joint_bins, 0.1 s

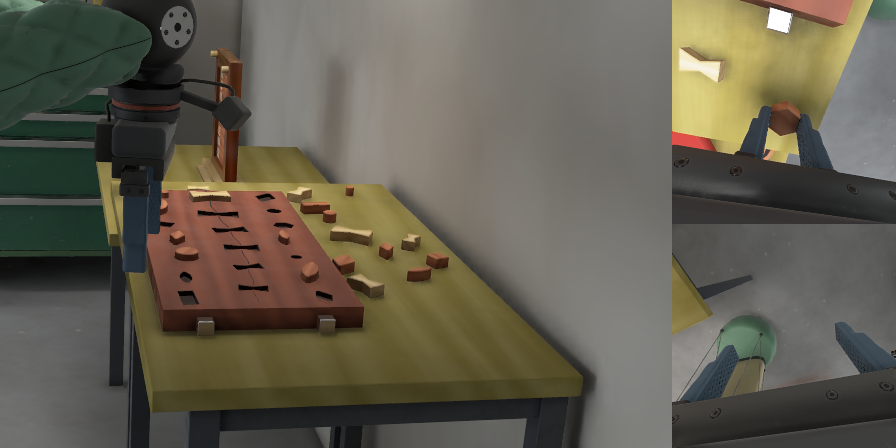R joints 95 88 -77 132 -77 103 -135, 493 -463 234, 0 0 -100, 0 -100 0, 110. L joints 81 114 -93 128 86 -79 -64, 372 668 23, 0 0 -100, -98 -20 0, 30. Torso joints 628. Base. Camera 605 -1499 568, 7 96 -28, 100 -5 8

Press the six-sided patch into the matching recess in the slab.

129 128 129 127 129 129 128 255 130 122 134 130 132 121 131 0 125 128 128 128
